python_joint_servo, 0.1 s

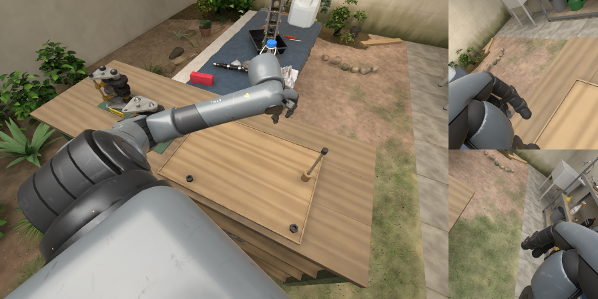R joints 5 135 -29 134 70 -17 63, 487 -380 331, 0 0 -100, 100 0 0, 96, tips 17 -13 122, 29 106 123, 6 107 125, -18 107 121. L joints 19 50 -22 119 35 -76 35, 579 234 261, 1 -1 -100, -99 13 -1, 19, tips 17 -22 123, 26 -71 125, 6 -44 75, -13 -40 67. Torso joints 815. Base. Head 43 54. Camera 104 50 720, 43 40 -81, 68 -73 0
right.servo_j([0.085, 2.360, -0.499, 2.339, 1.213, -0.299, 1.093])
right.gripper.move(0.096)
right.move_thumb(0.017, -0.013, 0.122)
right.move_index(0.029, 0.106, 0.123)
right.move_middle(0.006, 0.107, 0.125)
right.move_ring(-0.018, 0.107, 0.121)
left.servo_j([0.332, 0.868, -0.389, 2.077, 0.615, -1.330, 0.616])
left.gripper.move(0.019)
left.move_thumb(0.017, -0.022, 0.123)
left.move_index(0.026, -0.071, 0.125)
left.move_middle(0.006, -0.044, 0.075)
left.move_ring(-0.013, -0.040, 0.067)
torso.move(0.815)
base.move(0.000, 0.000, 0.000)
head.move(0.752, 0.941)

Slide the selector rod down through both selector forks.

right.servo_j([0.085, 2.360, -0.498, 2.338, 1.215, -0.298, 1.091])
left.servo_j([0.430, 0.800, -0.484, 2.034, 0.616, -1.321, 0.576])
left.gripper.move(0.020)
left.move_thumb(0.017, -0.021, 0.124)
